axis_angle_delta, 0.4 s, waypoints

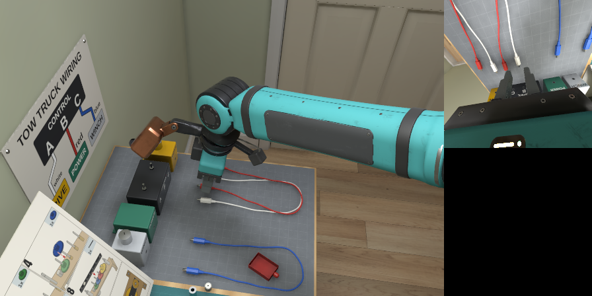R 495 -533 78, 16 -7 -98, 39 92 0, 26. Camera 601 22 780, -17 -67 -73, -97 24 0

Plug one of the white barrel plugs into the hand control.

position: 0.2 -0.1 -6.3; rotation: 0.03 -0.37 0.93 0.9
